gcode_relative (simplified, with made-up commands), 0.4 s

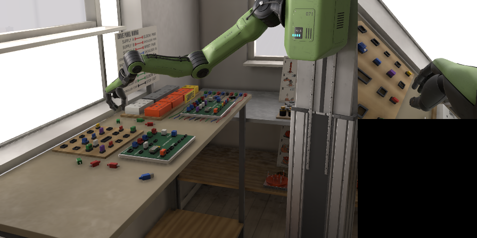R 482 -597 110, -25 -10 -96, 34 -94 1, 18, tips 15 30 125, 24 63 125, 6 63 125, -10 40 66. Base. Camera 1460 661 545, -69 -66 -30, -68 73 -4

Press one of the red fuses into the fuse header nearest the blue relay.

G91 G1 X0.2 Y-0.3 Z-43.5
